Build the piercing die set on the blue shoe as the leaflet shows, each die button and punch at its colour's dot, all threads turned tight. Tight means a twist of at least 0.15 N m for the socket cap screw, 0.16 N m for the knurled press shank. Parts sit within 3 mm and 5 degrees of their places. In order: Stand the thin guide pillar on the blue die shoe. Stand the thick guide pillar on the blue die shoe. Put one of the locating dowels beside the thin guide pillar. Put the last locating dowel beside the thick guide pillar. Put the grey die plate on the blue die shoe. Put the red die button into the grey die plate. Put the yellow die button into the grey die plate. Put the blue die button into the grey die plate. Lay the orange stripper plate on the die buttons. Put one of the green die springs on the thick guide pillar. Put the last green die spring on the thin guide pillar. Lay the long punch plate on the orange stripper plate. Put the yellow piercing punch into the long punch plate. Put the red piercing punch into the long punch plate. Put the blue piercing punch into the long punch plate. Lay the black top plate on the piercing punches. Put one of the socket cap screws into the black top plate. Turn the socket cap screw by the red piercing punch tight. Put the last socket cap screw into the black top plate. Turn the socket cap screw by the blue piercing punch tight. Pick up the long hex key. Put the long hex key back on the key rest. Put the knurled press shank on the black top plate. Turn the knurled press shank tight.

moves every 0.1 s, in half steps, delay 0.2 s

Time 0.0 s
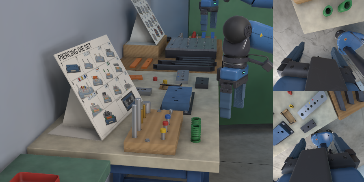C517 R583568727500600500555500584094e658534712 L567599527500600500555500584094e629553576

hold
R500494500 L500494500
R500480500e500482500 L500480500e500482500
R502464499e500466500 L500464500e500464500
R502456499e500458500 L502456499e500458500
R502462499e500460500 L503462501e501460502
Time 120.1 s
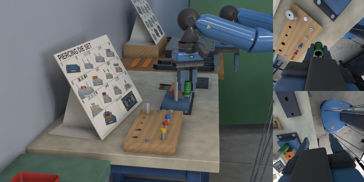C517 R593604669500600500599500485070e666555700 L541598583500600500597500525031e620556582

L489470595502532499500
L489472595503530501500
L491476591503530501500
L491486575500526500500
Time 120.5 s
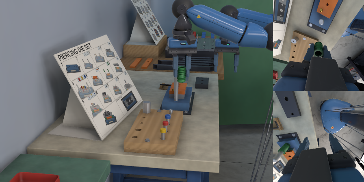C517 R593604669500600500599500485070e666555700 L539591604500600500600500501031e615555587

L492496558500518500500
L496510537502512499500
L498518520503508501500
L501514509
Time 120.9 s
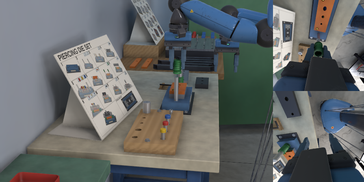C517 R593604669500600500599500485070e666555700 L537589620500600500599500484031e610553593

hold
hold
hold
hold
L499500498
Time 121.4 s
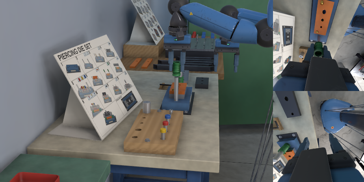C517 R593604669500600500599500485070e666555700 L537591621500600501598501481031e610553594

L499504498
L500506500
L502508499
L502508499
L500506500
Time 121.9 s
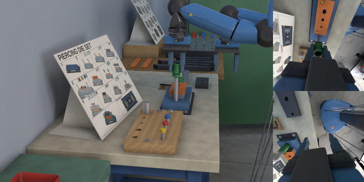C517 R593604669500600500599500485070e666555700 L537592621500600501598500481031e610553594

L500506500
L500508500
L500506500
hold
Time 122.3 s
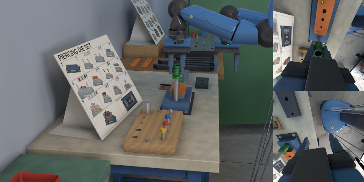C517 R593604669500600500599500485070e666555700 L537594621500600501598500481031e610553593

hold
L500518500
L500540500
L502552499
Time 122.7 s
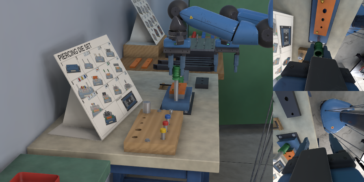C517 R593604669500600500599500485070e666555700 L537595621500600501598501481031e610553593

L500554500
L500554500
L503552501
L503542501500500500500
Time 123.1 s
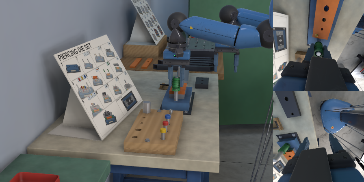C517 R593604669500600500599500485070e666555700 L537607621500600501598500481031e611553593

L500528500500500500511
L500514500
hold
hold
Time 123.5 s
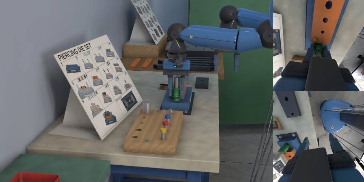C517 R593604669500600500599500485070e666555700 L537616621500600500598500481031e612553593

hold
hold
R490502522500500500506 L500474500
R476504547 L500446500
R464506565 L500432500
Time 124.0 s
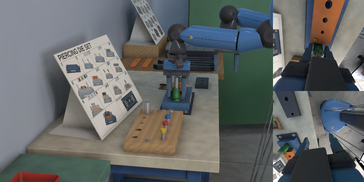C517 R593604669500600500599500485070e666555700 L537616621500600501598500481042e612553593

R456508579 L500430500
R454508588 L499438498
R453508589 L497452495
R453508589 L493472483499496498500
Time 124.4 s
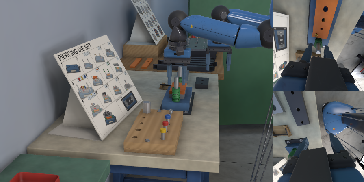C517 R586605682500600499599500485076e664556693 L537602621500600501598501481042e612553593

R454508590 L486490469499490498500
R454510590 L477504442498484501500
R453510589 L470516422498478501500
R452512587 L473518427500480500500
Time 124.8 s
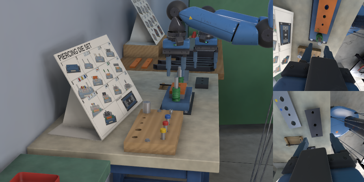C517 R575607702500600499599500485076e653557689 L535595617500600500599500485042e610553592

R453514586 L480514447500486500500
R455518585502498499500 L490508471498492501500
R457522581
R465528567
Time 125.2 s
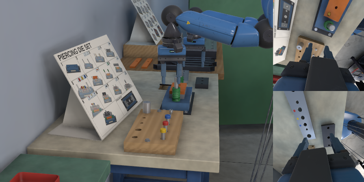C517 R565610721500600499599500485076e639558692 L530599602500600500600500499042e608552588

R476534549
R485538530
R492536514
R498522504 L499500498
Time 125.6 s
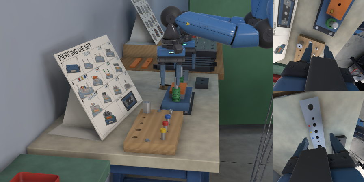C517 R557617735501600499599499486076e628556699 L530599602500600499600500500042e608552588

R500506500
hold
hold
hold
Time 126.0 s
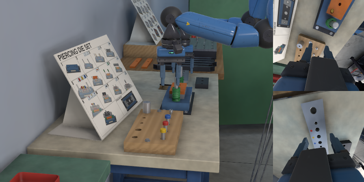C517 R556622737500600500599500486076e626556700 L529599601500600499600500500042e607552588

R501512502
R503526501
R502530499
R500524500
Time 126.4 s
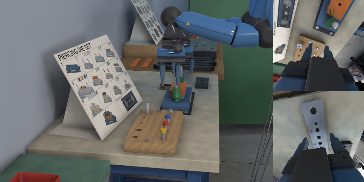C517 R556624738500600500599499486076e626556700 L529599601500600499600500500042e607552588

R500514500501500502500
hold
hold
R500498500500500500460
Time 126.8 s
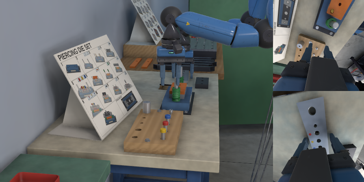C517 R556629737500600500599500486076e625556700 L529599601500600499600500500042e607552588

R500500500500500500460
R500500500500500500460
hold
hold
R500498500500500500460
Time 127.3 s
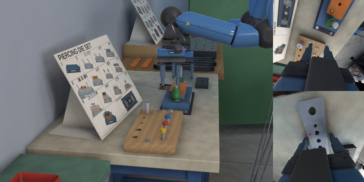C517 R556628737500600500599500486068e626556700 L529599601500600499600500500042e607552588

R500498500500500500490
R500498500500500500490
R500498500500500500490
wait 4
R500472496500496500500
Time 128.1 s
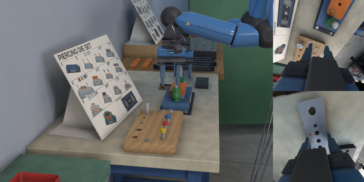C517 R556628737500600500599500486058e626556700 L529599601500600499600500500042e607552588

R497444488500488500500
R490422471501468502500
R488410449501446502500
R487416427501426502500
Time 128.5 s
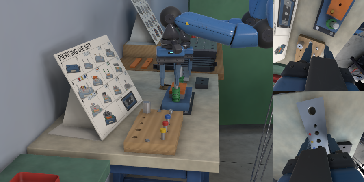C517 R556622736501600500600499493058e627556699 L529599602500600499600500500042e607552588

R484430414500412500500
R483452408500406500500
R480448407498406501500
R481446405498408501500
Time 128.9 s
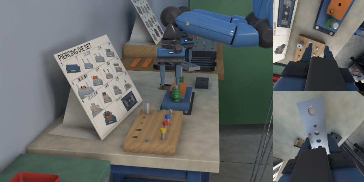C517 R553608719500600500586499551058e629557695 L529599601500600499600500500042e607552588

R480450403499408503500
R484458398500406500500
R483460396500406500500
R483464396498408501500
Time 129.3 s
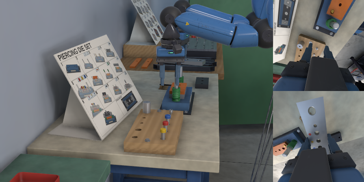C517 R549600698500600500531500595058e628557692 L529599602500600499600500500042e607552588

R483466394498408501500
R482470392499408503500
R484472391499408503500
R485474393498408501500
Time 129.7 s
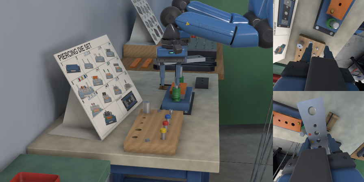C517 R545594675500600500460500592058e623556688 L529599601500600499600500500042e607552588

R486478394500412500500
R489488407498426501500
R491496426498442501500
R494504450498460501500
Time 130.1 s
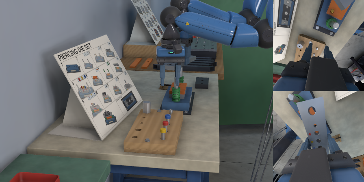C517 R542592652500600500411500545058e616553680 L529599601500600499600500500042e607552588

R496508470498476501500
R500504488500490500500
hold
hold
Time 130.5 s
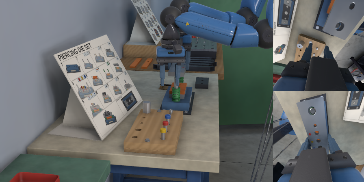C517 R541595642501600500402501518058e612551676 L529599601500600499600500500042e607552588

hold
hold
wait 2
R504490500
R504488500
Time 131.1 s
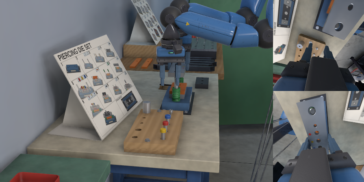C517 R541595642501600500402501519058e612551675 L529599601500600499600500500042e607552588

hold
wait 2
R503492501
R503496501499498503500
R503498501
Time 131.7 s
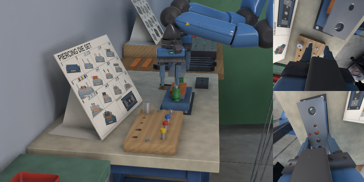C517 R541595642501600500402501519058e612551676 L529599601500600499600500500042e607552588

R503498501
R502498499
R502500499
R502498499
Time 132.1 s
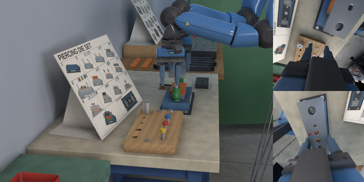C517 R541596642500600500402500518058e613552676 L529599601500600499600500500042e607552588

R503498501
R503496501
hold
R502490499
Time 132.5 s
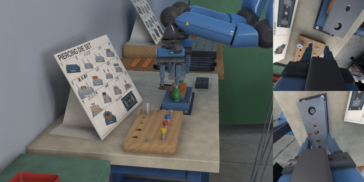C517 R541598642500600500402500518058e613552676 L529599601500600499600500500042e607552588

hold
hold
R502502499
R502514499
R503518501
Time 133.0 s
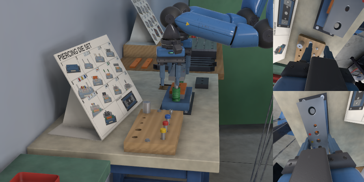C517 R541599642499600500402499518058e613552676 L529599601500600499600500500042e607552588

R503516501
R503512501
R502516499500500500512
R502508499
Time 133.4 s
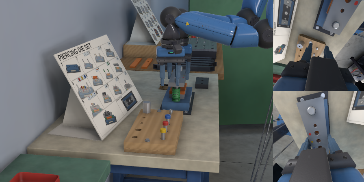C517 R541605642500600500402500518058e614552676 L529599601500600499600500500042e607552588

hold
hold
hold
R503500501500500500500
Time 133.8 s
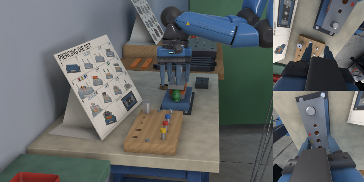C517 R541607642499600500402499518063e614552676 L529599601500600499600500500042e607552588

hold
hold
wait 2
R500502500
hold
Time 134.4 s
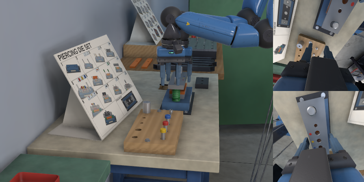C517 R541607642499600500402499518070e614552676 L529599601500600499600500500042e608552588

hold
hold
R501474502 L496498474500492500500
R503452505 L493498446500484500500
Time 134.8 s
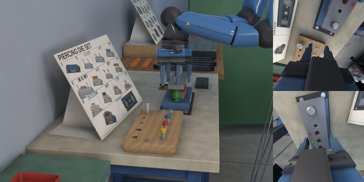C517 R541607642499600500402499518070e614552676 L529599601500600499600500500042e607552588

R508448514500504500500 L488500421502478499500
R516456528500508500500 L485500404500474500500
R530464550500514500500 L484498398500470500500
R543474572502520499500 L485498400500470500500
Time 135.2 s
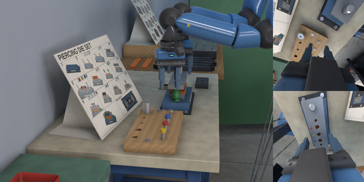C517 R542598645499600499402499520070e615552677 L527599588500600500599500513042e607552585

R551490586502522499500 L485500400500472500500
R555504593499522498500 L485502400497472499500
R555516593499520498500 L484502398497470499500
R553524585502518499500 L485504400500472500500
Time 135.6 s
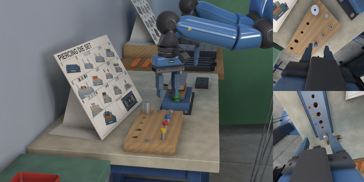C517 R552594661499600500406499534070e624556683 L524599565500600501594499535042e603551578

R544526570502514499500 L483510401500472500500
R531520549502510499500 L484516407498474501500
R516510528502506499500 L486522422498478501500
L491528442498484501500
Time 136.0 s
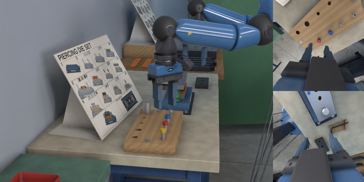C517 R562598678499600499411500545070e638558689 L521601543501600501584499555042e597547569

L494534466498490501500
L497536483
L499524494
L500506500
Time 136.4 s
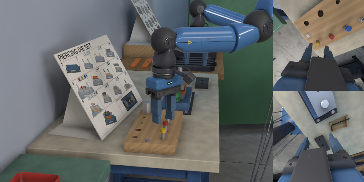C517 R563599680500600500412500547070e641558690 L519608532501600500577499563042e592543563

hold
hold
hold
R500500500 L500510500
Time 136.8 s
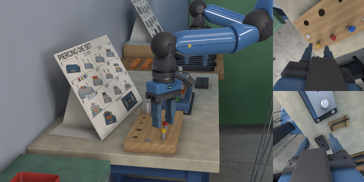C517 R563599680500600500412500547070e641558690 L519610532500600500578500563042e592543563

L499520503500498500500
L499522503
L500520500
hold
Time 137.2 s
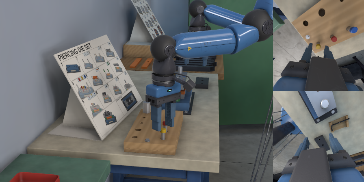C517 R563599680500600500412500547070e641558690 L519613532500600500577500564042e592542563

hold
hold
L501500502500500500460
L501500502500500500460
L500500500500500500460
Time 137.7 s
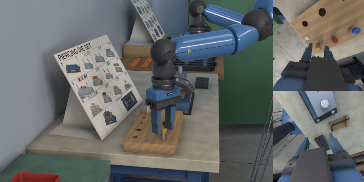C517 R563599680500600500412500547070e641558690 L519615532500600500577500564042e591542563

hold
L500500500500500500472
hold
hold
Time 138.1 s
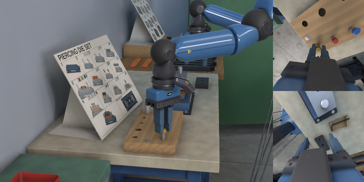C517 R563599680500600500412500547070e641558690 L519615532500600500577500564017e591542563

hold
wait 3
L500474500
L501450502
L500438512500504500500
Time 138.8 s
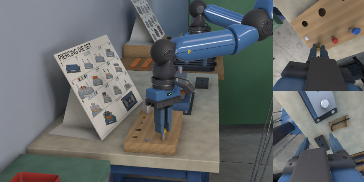C517 R563599680500600500412500547070e641558690 L519615532501600500577500564016e591542563

L497438527500508500500
L497444550502512499500
L496452572502518499500
L495460586500522500500
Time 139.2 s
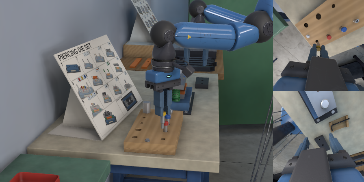C517 R563599680500600500412500547070e641558690 L518601536500600500580500561016e593544565

L497466597500524500500
L500472602502524499500
L503474603502526499500
L506478604500526500500
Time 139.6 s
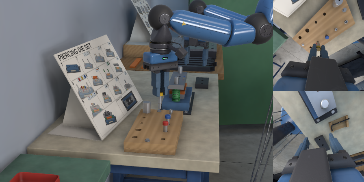C517 R563599680500600500412500547070e641558690 L518593556500600500589500546016e595546572

L510482603500524500500
L515484603502524499500
L517486604502524499500
L522488603500524500500
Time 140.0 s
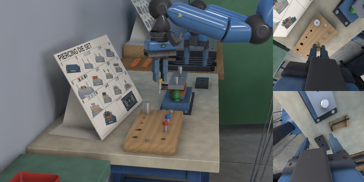C517 R563599680500600500412500547070e641558690 L519588579500600500596500528016e597548581

L526490603500522500500
L530492601502522499500
L535494598502522499500
L538496599500522500500
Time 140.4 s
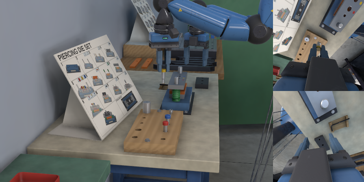C517 R563599680500600500412500547070e641558690 L524586602500600499599500511016e599549588

L539496598500520500500
L543498596502520499500
L542504591502518499500
L537512578502516499500
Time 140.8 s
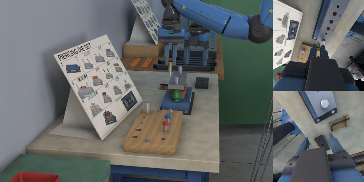C517 R563599680500600500412500547070e641558690 L532585624500600499600500495016e603550596

L530516562500512500500
L522522541500508500500
L514526524502506499500
L506518510
